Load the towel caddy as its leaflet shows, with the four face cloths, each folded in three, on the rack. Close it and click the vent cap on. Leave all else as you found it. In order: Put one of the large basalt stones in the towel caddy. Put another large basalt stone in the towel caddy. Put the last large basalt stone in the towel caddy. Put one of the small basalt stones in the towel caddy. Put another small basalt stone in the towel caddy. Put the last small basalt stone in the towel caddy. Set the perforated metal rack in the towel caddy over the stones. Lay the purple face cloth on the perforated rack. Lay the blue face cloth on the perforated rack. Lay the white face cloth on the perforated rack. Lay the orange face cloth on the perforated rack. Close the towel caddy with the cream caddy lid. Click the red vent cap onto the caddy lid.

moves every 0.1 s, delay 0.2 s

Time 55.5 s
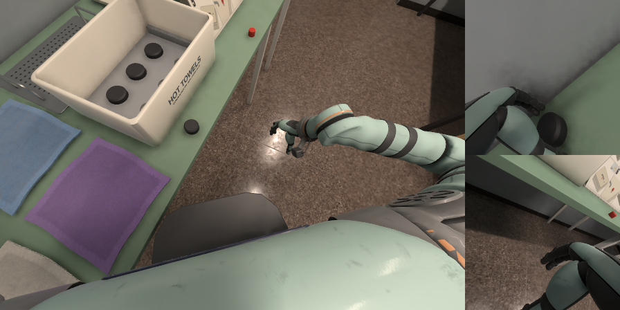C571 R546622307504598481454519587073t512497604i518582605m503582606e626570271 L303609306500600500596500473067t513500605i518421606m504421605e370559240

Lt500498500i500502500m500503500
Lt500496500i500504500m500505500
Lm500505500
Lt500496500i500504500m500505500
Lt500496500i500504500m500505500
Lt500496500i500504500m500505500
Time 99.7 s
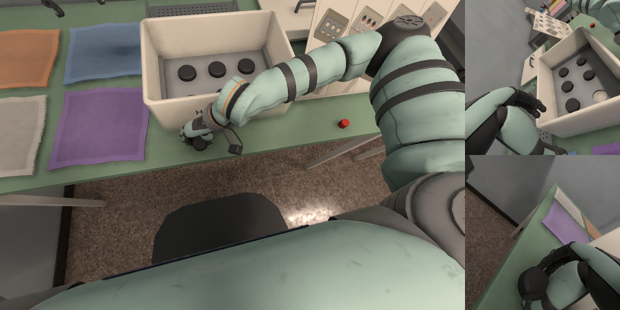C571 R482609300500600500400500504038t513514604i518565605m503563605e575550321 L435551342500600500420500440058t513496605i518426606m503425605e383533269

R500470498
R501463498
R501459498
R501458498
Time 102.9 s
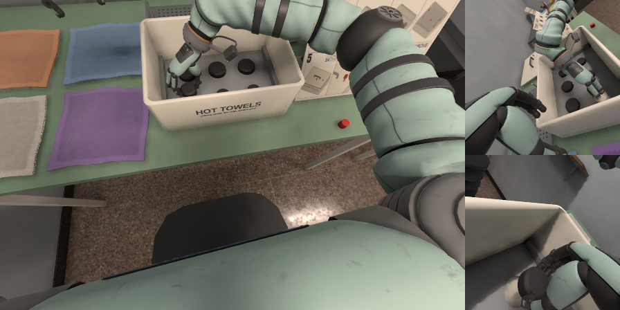C571 R474598335500600500411500455038t513514604i518564606m503563605e562552323 L435551342500600500420500440058t513496605i518426606m503425605e383533269

R501503499
hold
hold
hold
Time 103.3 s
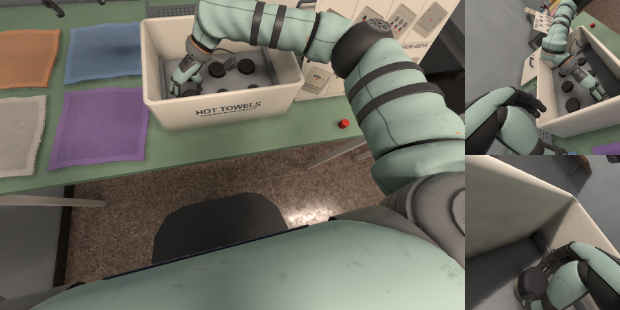C571 R474602335500600500411500455038t513514604i518564606m503563605e562553323 L435551342500600500420500440058t513496605i518426606m503425605e383533269

hold
R501499499
R501501499
R501502498
R501503498
R500503499
R500503499500501501500t501515498i498491499m501495499
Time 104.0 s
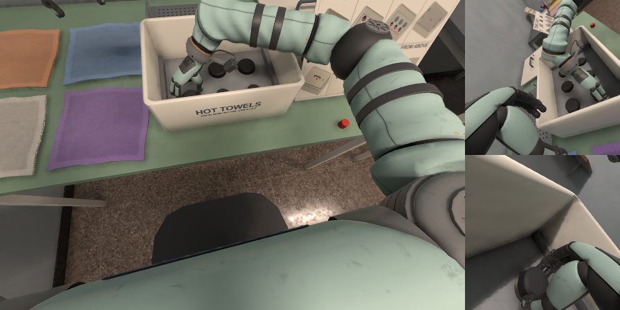C571 R474604335500600500411500455038t513514604i518564606m503563605e562554323 L435551342500600500420500440058t513496605i518426606m503425605e383533269

R501502499
hold
hold
hold
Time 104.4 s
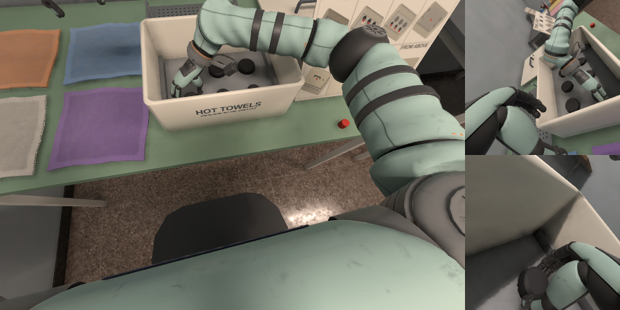C571 R474605335499600500410500456038t513514605i517565606m504564605e562555322 L435551342500600500420500440058t513496605i518426606m503425605e383533269

Rt500507499i500495499m500497499
Rt500500499i500499500m500499500
Rt500499500i500501500m500501500
Rt500499500i500502500m500502500
Rt500499500i500503500m500503500
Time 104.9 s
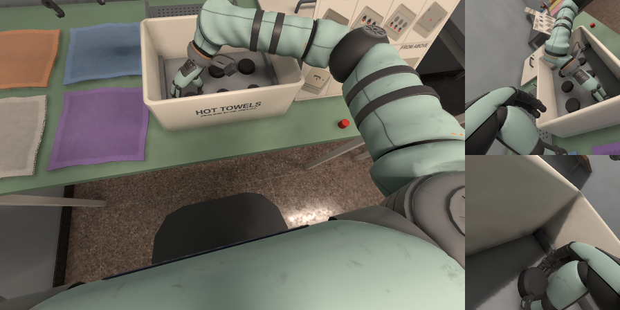C571 R474605335499600500410500456040t513512604i517565606m504564606e562555322 L435551342500600500420500440058t513496605i518426606m503425605e383533269

Rt500498500i500503500m500503500
Rt500493500i500507500m500508500
Rt500494500
hold
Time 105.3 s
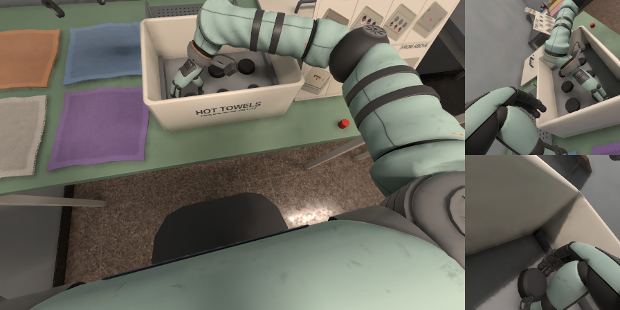C571 R474605335499600500410500456047t513509605i517570606m504568606e562555322 L435551342500600500420500440058t513496605i518426606m503425605e383533269

Ri500501500
hold
hold
R501494499 Lt500495500i500504500m500505500
R501488499
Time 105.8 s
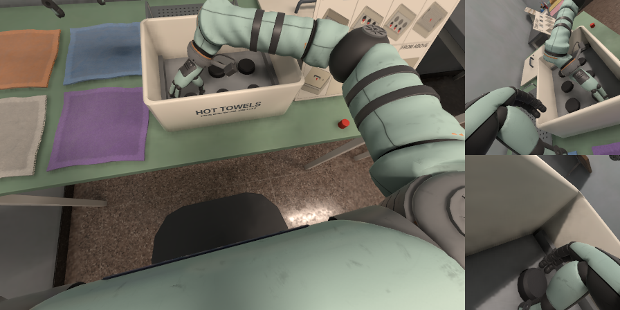C571 R474605335499600500410500456056t513505605i517573606m504573606e562555322 L435551342500600500420500440058t513496605i518426606m503425605e383533269

R501478499 Lt500495500i500504500m500505500
R501469499500499500500 Lt500496500i500504500m500505500
R500462500 Lt500499500i500501500m500501500
R500458500 Lt500494500i500504500m500502500
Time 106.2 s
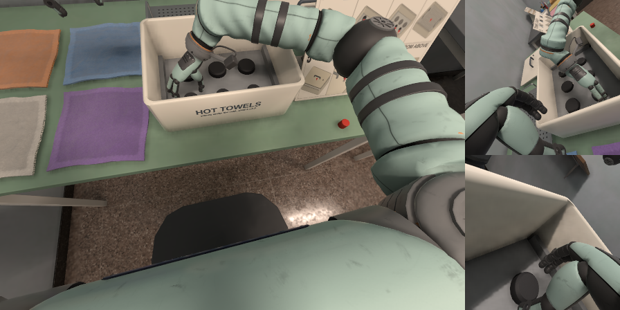C571 R474596335499600500411500455056t513505605i517573606m504573606e563550323 L435551342500600500420500440047t513491605i518430606m503431605e383533269

R501457500e496474502 L501499501500501501500t499500500i500501500
R501457501500500499500 L503500503501502503500t500495500i500504500m500503500
R504458504501500498500 L505503506502504506500t500500499i500501500m500501500
R509461509502500497500 L506505510502506508500t500500499
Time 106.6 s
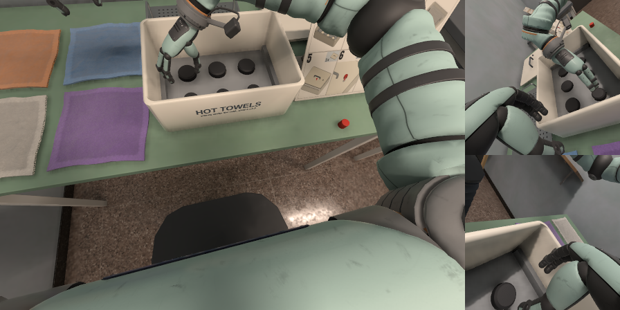C571 R474578336500600500411500455056t513505605i517573606m504573606e562539324 L435552343498600500419499441042t513488605i518433606m503433605e384533270

R517473517505501496500 L506506513502508510500t500501500i500499500
R524485525508502494500 L507506514502509512500
R528493528509503492500 L508507514503509513500
R529498529509503491500 L508506515503509512500
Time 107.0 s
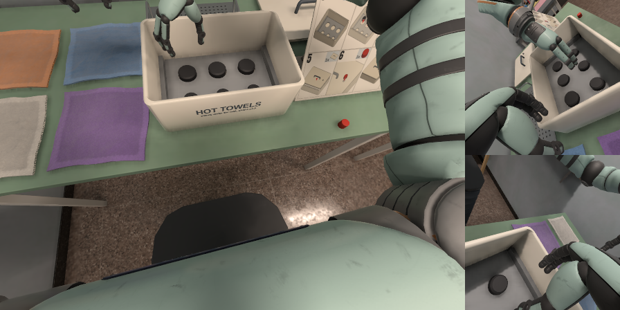C571 R481566344507599508410509457056t513505605i517573606m504574606e564530323 L437555349484599504414488450042t513488604i518434606m503434605e390533277

R528499529509503492500 L507507514503509512500
R528500529510503492500 L507507514503509512500
R528500529510503491500 L507507514503509512500
R528499529510503491500 L507507514503509512500
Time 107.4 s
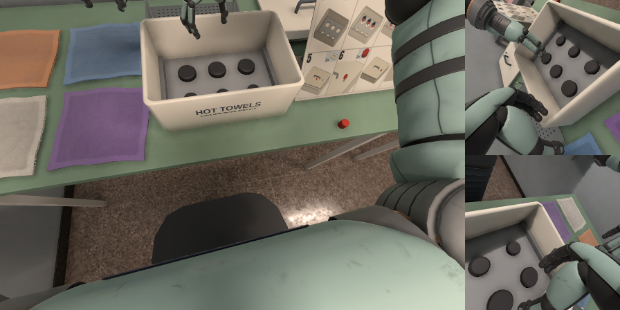C571 R494566357520596521411526463056t513505605i517573606m504574606e567527322 L439559356467594511411473462042t513488604i518433606m503433605e398532284

R527499529510502492500e501495499 L506507514503509512500
R527500529509502492500 L506507514503509512500
R528500529509503492500 L506507514503509512500
R527499528510503492500 L506507514503509512500
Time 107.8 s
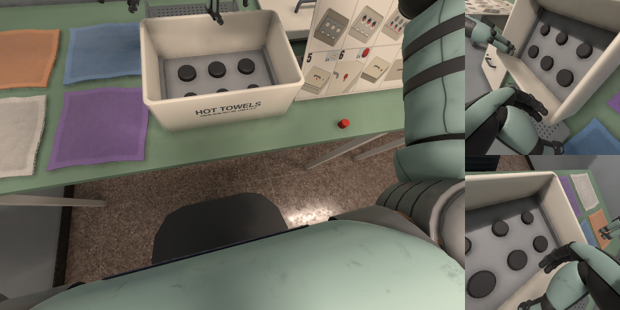C571 R507566371533589533414542472056t513505605i517573606m504574606e568525321 L441562363453586521413458474042t513488604i518433606m503433605e407533289

R524499525509502492500 L506507512503508511500
R521499521508502493500 L505505510503507509500
R514499514506502495500 L503503506502505506500
R508499508503501497500 L501501503501503504500
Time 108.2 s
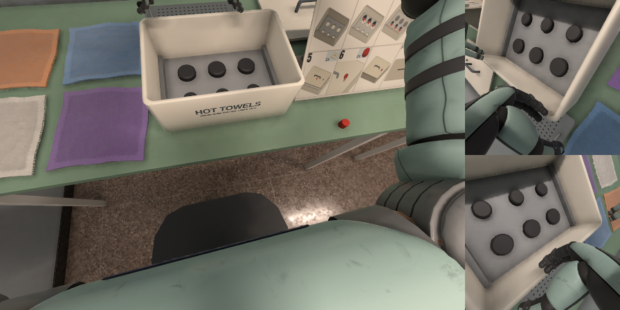C571 R518566384544579542419555481056t513505605i517573606m504574606e569525321 L443566370443576530418445483042t513488604i518433606m503433605e414534293

R503499503502500499500
L500499499
R500498498 L500499498501500500500
hold
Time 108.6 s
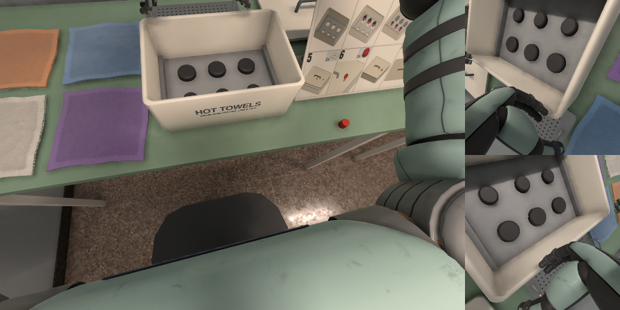C571 R521567386546577544420557484056t513505605i517573606m504574606e569526321 L444566371441574532420442484042t513488604i518433606m503433605e416534294

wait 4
R499498498 L499498498
hold
hold
hold
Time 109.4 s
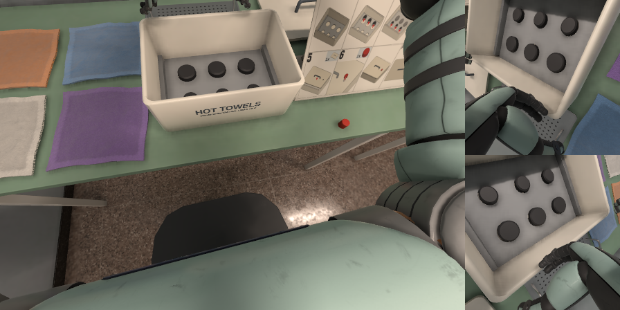C571 R520566386546577544420557484056t513505605i517573606m504574606e569526321 L444566371441573533420442484042t513488604i518433606m503433605e415534293

Re495495500
Re494488499
R500498498e494483497
Re492480496
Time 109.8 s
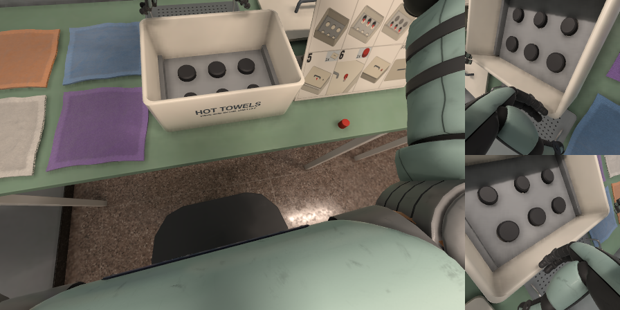C571 R520567386546577544420557484056t513505605i517573606m504574606e568523321 L443567371441573533420442484042t513488604i518433606m503433605e415534293

Re491482496
Re489482496
Re486484496
Re489492499
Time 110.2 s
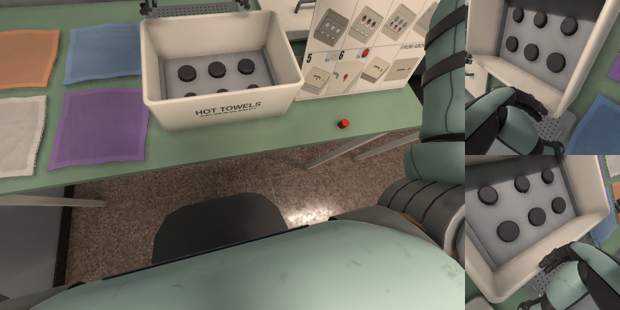C571 R520567386546577544420557484056t513505605i517573606m504574606e566513318 L444567371441573533420442484042t513488604i518433606m503433605e415534294

hold
hold
hold
B504498500
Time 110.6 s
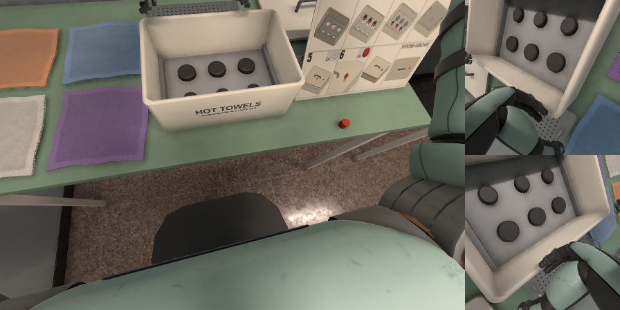C571 R520566386546577544420557484056t513505605i517573606m504574606e564510317 L444566371441573533420442484042t513488604i518433606m503433605e415534293

B515494498
B528490496
B538486495
B542484494
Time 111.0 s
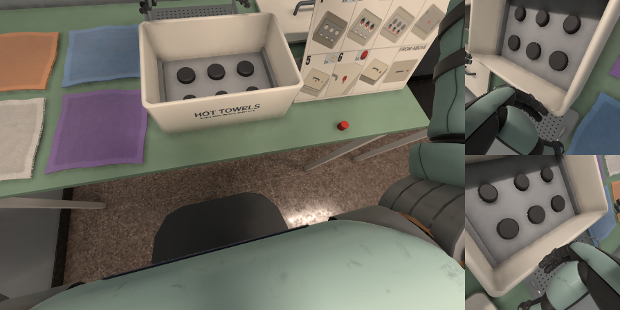C571 R520566387546577545420558484056t513505605i517573606m504574606e564510320 L443566372441573534420443484042t513488604i518433606m503433605e416535296

B539485494
B531488495
B519493497
hold
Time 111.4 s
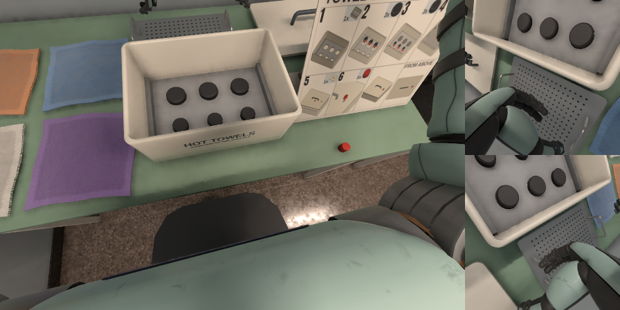C572 R520567385546577543420557483056t513505605i517573606m504574606e564509315 L444567370441574532420442484042t513488604i518433606m503433605e415534291

hold
hold
hold
hold
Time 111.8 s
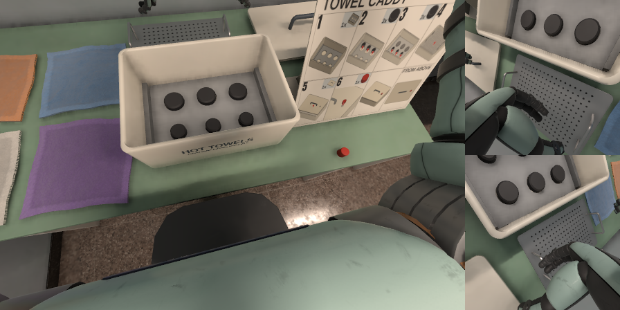C571 R520565386546577545420557484056t513505605i517573606m504574606e565509318 L444566371441573533420443484042t513488604i518433606m503433605e415534294

hold
hold
hold
hold
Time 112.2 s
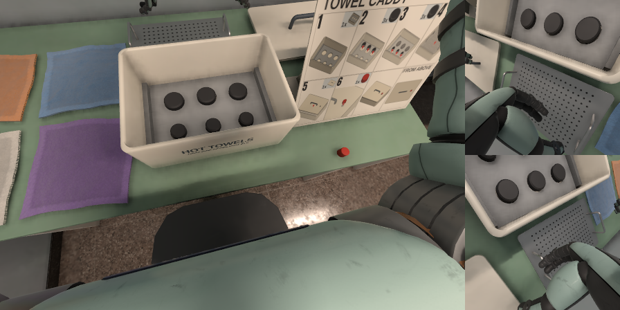C571 R520567386546577544420557484056t513505605i517573606m504574606e564510317 L444567371441574533420442484042t513488604i518433606m503433605e415534293

hold
R498501501t500505500i501498500m500495500 L498501501t500499500i500501500
R495503502501499500500i501493500 L495503502t500494500i500504500m500502500
R491506504502498501500t500505500i500492500m500495500 L491506504501500500500t500498500i500502500
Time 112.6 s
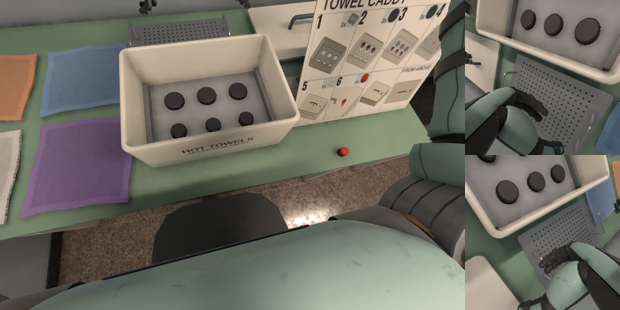C571 R520567387546577544420557484055t513506605i517573606m504573606e564510318 L443567371441573533420442484041t513488604i518433606m503433605e415534294

R487509507503498501500t500504500i500497500m500495500 L487509506502501500500t500495500i500503500
R484512510504497501500t500504500i500497500m500496500 L484513509502501500500t500501500i500499500
R482514511505496501500t500501500m500499500 L482514511502501500500
R482515512505496502500t500506499i500494499m500498499 L482515511503501500500i500499500
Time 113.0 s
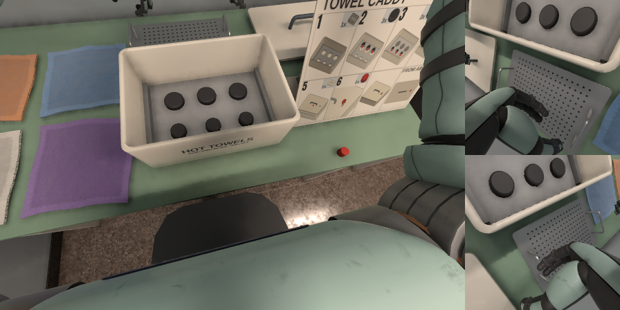C571 R514571390543576549420557483043t513511605i518567606m504566606e559514319 L438571375441573535420443484035t513484605i518436606m503435605e415538293

R482514512505497502500t500501500i500498500 L482515511503501500500
R482514511505497501500t500505499i500496499m500497499 L482514511502501500500t500501500
R482515511505496501500t500499500i500502500m500500501 L482515510502501500500
R485518511504497502500m500500501 L486517509502501500500
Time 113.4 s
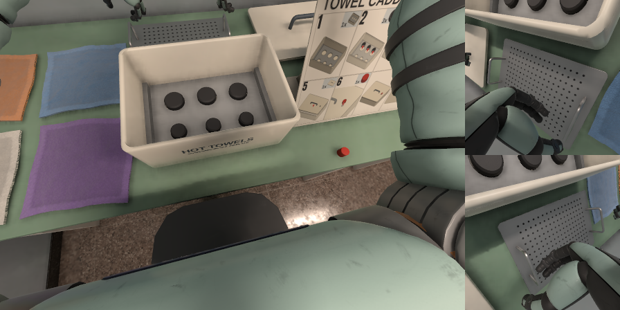C571 R506578397539573556419557483036t513514604i518563605m504564605e551522321 L430579381442572538419444483037t513486605i518435606m503435605e415542293

R489520510503498501500 L490520509502501500500
R494520507 L494520507
R498518504 L498517504
R500512501 L500511502
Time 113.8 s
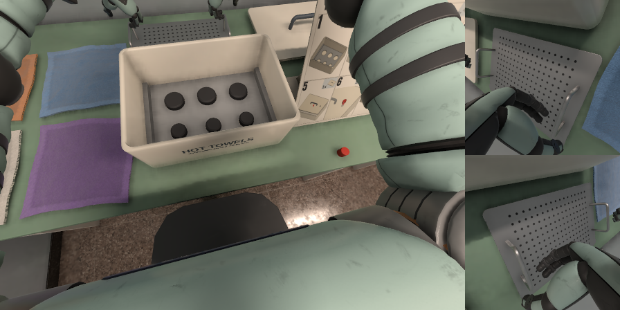C571 R501588402536571560419556482038t513514604i518564605m504564606e543532322 L425588386443571540419444483038t513486605i518435606m503435605e419546295

R501507499 L500506500
R501502498
L500499497
hold
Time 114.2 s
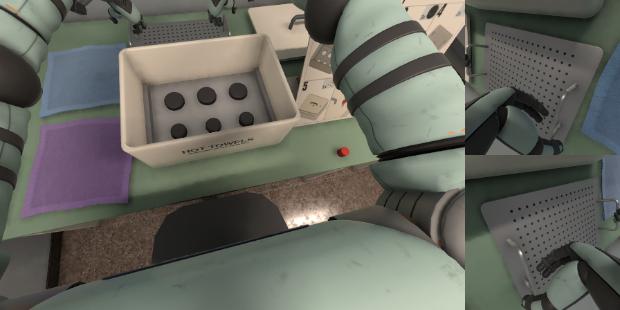C571 R500592404536571560419556482038t513514604i518565605m504564606e540536321 L424592387442571540419444483038t513486605i518435606m503435605e422547295

hold
L501498497
hold
R502498496 L501498496
R503497496 L502497496
hold
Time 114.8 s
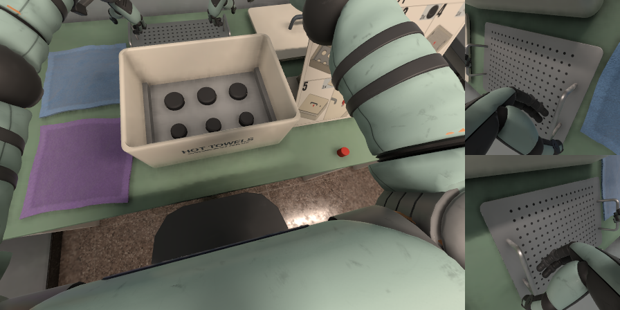C571 R500592403536571560419556482038t513514604i518565605m504564606e540536322 L424592387442571540419444483038t513486605i518435606m503435605e421547295

hold
hold
R501502497 L500502497
R501506498501500501500 L500506498
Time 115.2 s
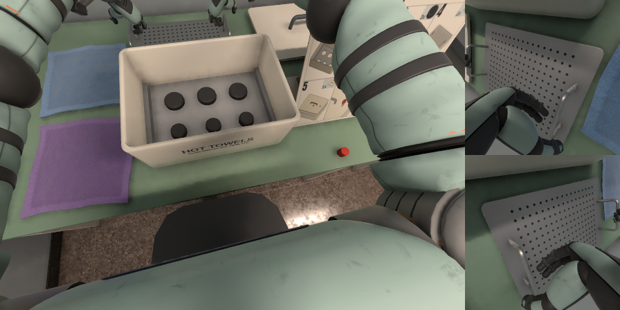C571 R500592403536571560419556482038t513514604i518565605m504564606e541536322 L425592387442571540419444483038t513486605i518435606m503435605e421547295

R500507498 L500507498
R501507498 L500507498
R501506498 L500507498
R501505498 L500505497
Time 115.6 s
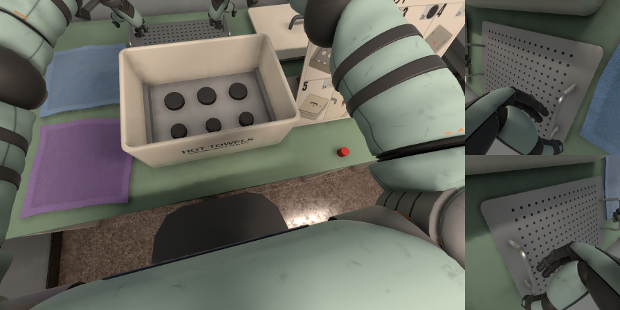C571 R500596404536571561419556483038t513514604i518565605m504564606e540538322 L424596387442571540419444483038t513486605i518435606m503435605e423549296

R501502497 L501502497
R501500496
hold
hold
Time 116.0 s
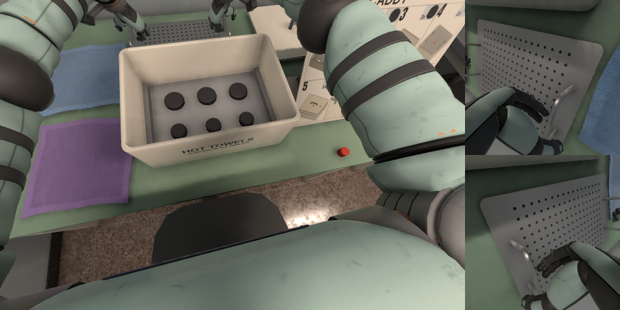C571 R500598404536571561419556483038t513514604i518565605m504564606e539540321 L424598388442571540419444483038t513486605i518435606m503435605e424550296

Rt500502500i500497500m500496499 Lt500497500i500503500m500503500
Rt500505500i500495500m500494499 L500498496t500495500i500506500m500505500
Ri500495500 Lt500495500i500506500m500505500
Rt500504500i500495500m500495500 Lt500495500i500506500m500505500
Rt500503500i500495500m500496500 Lt500496500i500506500m500505500
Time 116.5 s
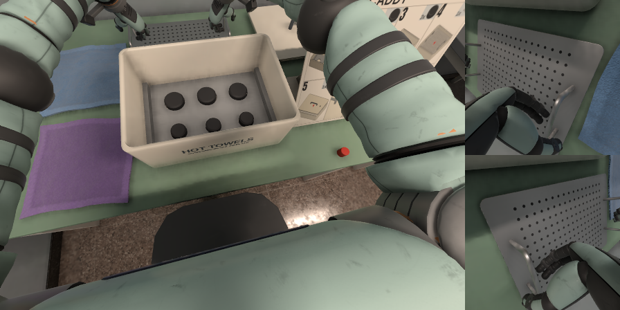C571 R500598404536571561419556483030t513517604i518560605m504560605e539540321 L424598388442571540419444483030t513482605i518440606m503439605e424550296

Rt500503500i500495500m500496500 Lt500496500i500506500m500505500
Rt500503500i500495500m500496500 Lt500496500i500506500m500505500
Rt500504500i500495500m500496500 Lt500495500i500506500m500505500
Ri500495500m500496500 Lt500495500i500506500m500505500
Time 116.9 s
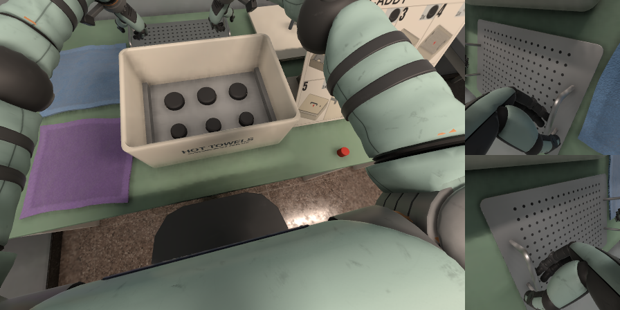C571 R500598404536571561419556483022t513520604i518555605m504555605e539540321 L424598388442571540419444483019t513478605i518447606m504445605e424550296

Rt500504500i500495500m500496500 Lt500495500i500507500m500505500
Rt500504500i500494500m500496500 Lt500495500i500507500m500505500
Rt499504500i500494500m500496500 Lt500495500i500506499m500505500
Rt499504500i500494500m500496500 Lt500495500i500503499m500505500
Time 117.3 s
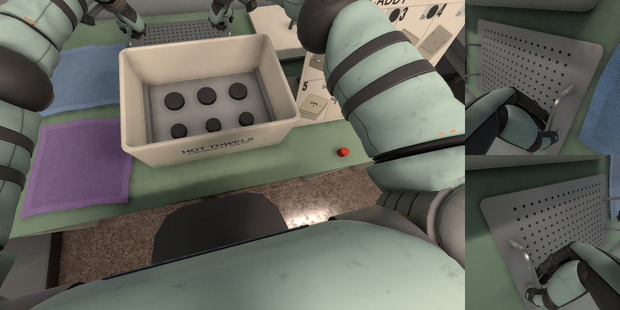C571 R500598404536571561419556483012t513525604i518549606m504550605e539540321 L424598388442571540419444483007t513472605i518453606m504451605e424550296

Rt500504500i500497500m500496500 Lt500499500
Rt500504500i500499499m500501500 Lt500492497i499508497m500502498
Rt500504500m500501500 Lt501484494i498514495m500505497
Rt500501500i500498499m500499500 Lt502478490i498517492m500507495
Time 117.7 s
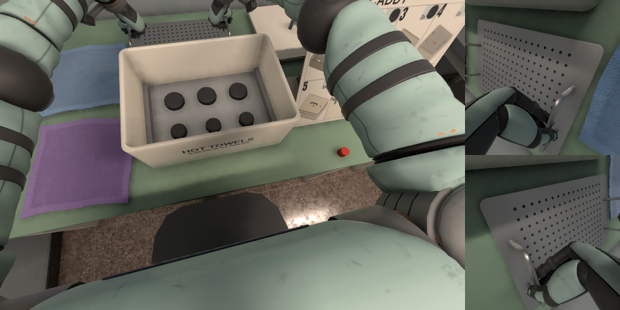C571 R500598404536571561419556483005t513529604i518546606m504547606e539540321 L424598387442571540419444483003t513470605i518455606m503453606e424550296

Rt501507498i499491498m500495499
Rt502514494i499486495m500493497 Li499517493m501507497
Rt502520491i498483492m500492495
Rm500493496
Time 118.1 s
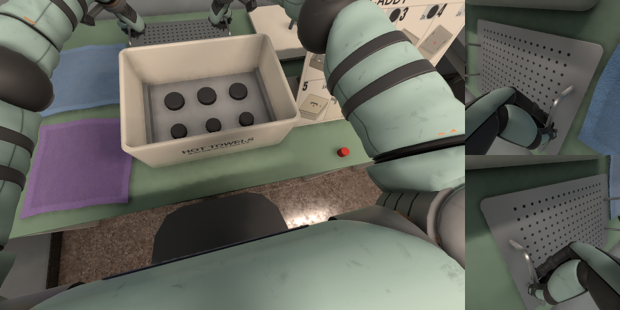C571 R500598404536571561419556483002t513530604i518545606m504546605e539540321 L424598387442571540419444483001t513469604i517457606m503454604e424550295

Rt502520491i497485493m500493497
Ri497486494
Rt502520492
hold
hold
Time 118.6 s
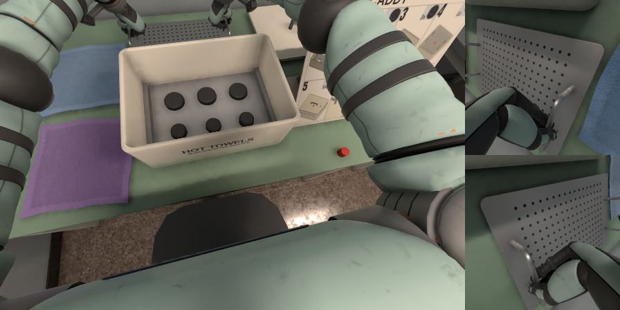C571 R500598404536571561419556483001t513531604i519543606m503546605e539540321 L424598387442571540419444483001t513470604i517457606m504455605e423550295

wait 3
L500497495
hold
L500497496
hold
hold
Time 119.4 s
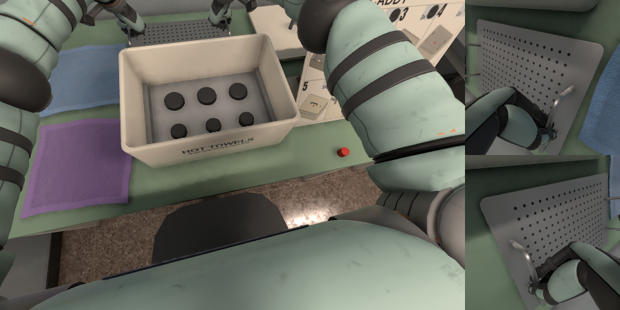C571 R500598404536571561419556483001t513531604i519543606m503546605e539540321 L424598387442571540419444483001t513470604i517457606m504455605e423550295

R502495496 L500496496
R502493496 L500493495
R502490495 L501490494
R502487494 L501487494
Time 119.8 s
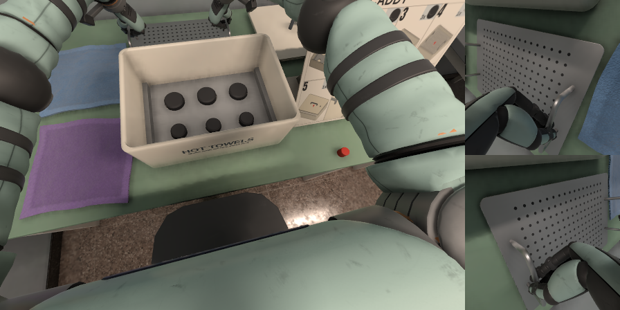C571 R500597404536571561419556483001t513531604i519543606m503546605e539539321 L424597387442571540419444483001t513469604i517457606m504455605e422550295

R503482493e503488500 L501482494
R503479492 L501479493
R503476493 L501477493
R502475494 L501475493
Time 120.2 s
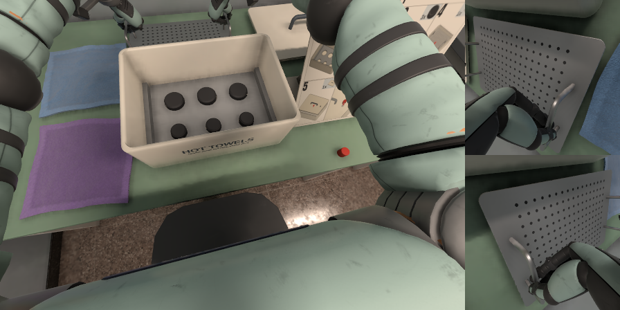C571 R500592403536571561419556483001t513531604i519543606m503546605e543533322 L425592386442571540419444483001t513470604i517457606m504454605e419547294

R502474495 L501475494
R502474495i497485492m501492496 L501475495
R502475495 L501474495
R501474495 L501474495
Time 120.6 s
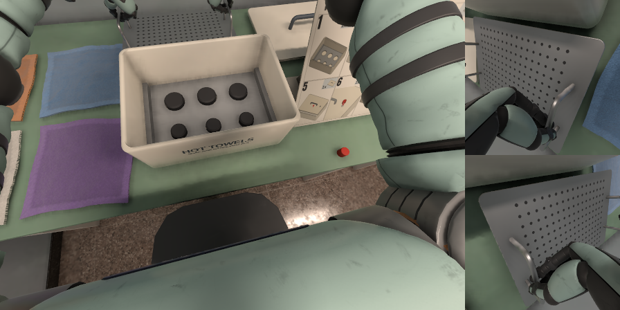C571 R501582402536571561419556483001t513531604i519543606m503546605e545527321 L425582385442571540419444483001t513470604i517457606m504454605e417543294

R502474495t503520491i498486494 L501474495
R502474495 L501475495
R501475495 L501474495e506485502
R501475495e491492497 L501475495e506484501
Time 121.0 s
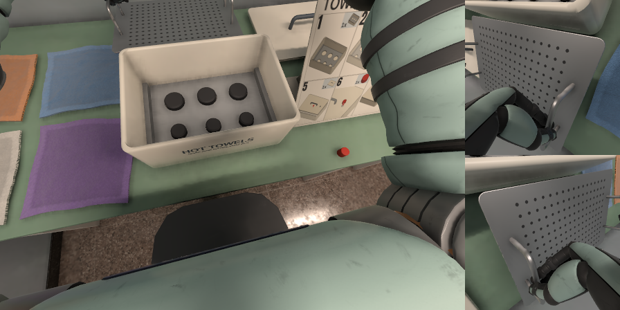C571 R501571401536571561419556483001t512531604i518543605m503546605e546522320 L425572384442571540419444483001t512470604i517458606m504455605e417538294

R501476495 L501476496t502478491i499514494
R501478495 L501478496
R502482496 L501482496
R501485497 L501485496
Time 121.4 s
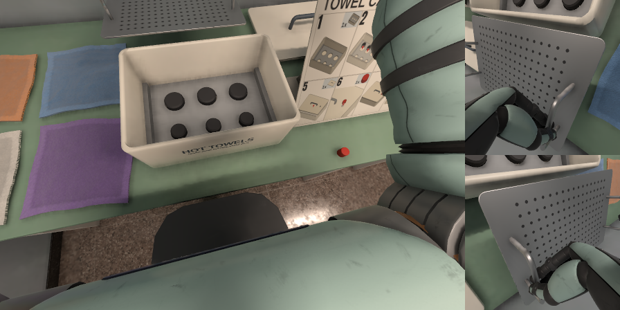C571 R501561400536571561419556483001t512531604i519542606m503546605e545517319 L425562383442571540419444483001t512470604i518458606m504455605e418532294

R501490497 L501490496
R501494496 L501493497
R501496496
R501497497 Li497512494
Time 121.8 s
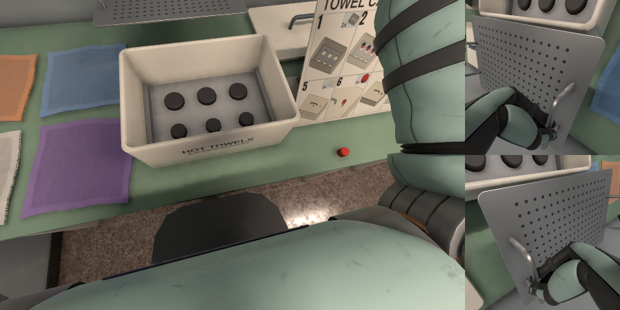C571 R501557400536571561419556483001t512531604i519542606m503546605e544516319 L425557383442571540419444483001t512470604i519458606m504455605e419529294

hold
hold
Lt502477490i495508497
hold
